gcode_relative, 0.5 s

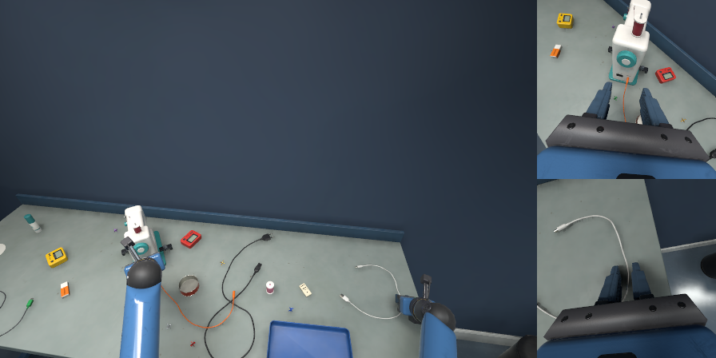R 606 -451 19, 64 -6 -76, -10 -99 0, 22. L 611 404 192, 63 43 -64, 56 -83 0, 50. Base. Camera 117 2 896, 80 2 -60, 3 -100 0

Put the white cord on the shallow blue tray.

T1 G91 G1 X-0.4 Y-0.2 Z-0.2 A0.0 B0.0 C0.0 S16.1
